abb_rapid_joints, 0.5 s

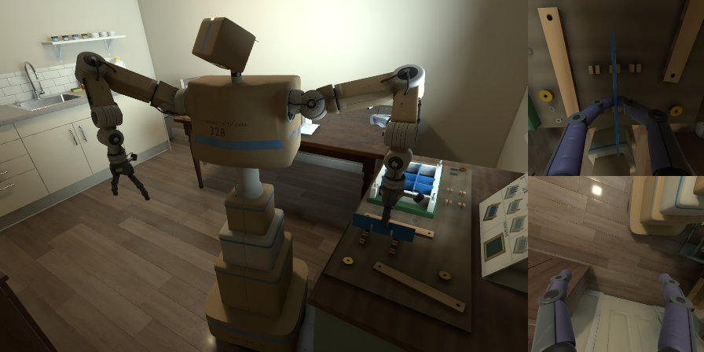R joints -38 136 19 130 -46 9 67, 295 -367 148, 0 0 -100, 0 100 0, 126, tips 0 -74 146, 0 74 147. L joints 24 108 -50 117 -60 3 -88, 191 552 99, 0 0 -100, 97 -25 0, 0, tips 0 7 145, 0 -7 146. Torso joints 520. Base. Camera 995 422 713, -82 -29 -49, -30 95 -6
T_ROB_R: MoveAbsJ [-38.1,136.1,18.9,129.5,-46.2,9.4,67.0], vmax, fine, tool0;
T_ROB_R: g_MoveTo 126.1;
T_ROB_R: Set_thumb [0.0,-74.4,146.1];
T_ROB_R: Set_index [0.0,73.6,146.7];
T_ROB_L: MoveAbsJ [24.0,107.9,-50.0,117.1,-59.7,3.3,-87.7], vmax, fine, tool0;
T_ROB_L: g_MoveTo 0.0;
T_ROB_L: Set_thumb [0.0,7.4,144.9];
T_ROB_L: Set_index [0.0,-7.3,145.8];
Set_torso [519.6];
Set_base [0.0,0.0,0.0];

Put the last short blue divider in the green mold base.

T_ROB_R: MoveAbsJ [-37.3,135.6,18.6,130.7,-46.5,8.8,67.4], vmax, fine, tool0;
T_ROB_L: MoveAbsJ [24.3,108.9,-51.3,117.8,-58.4,3.4,-87.7], vmax, fine, tool0;
T_ROB_L: Set_thumb [0.0,-6.3,137.5];
T_ROB_L: Set_index [0.0,14.1,134.1];
Set_base [-33.5,9.0,-0.1];
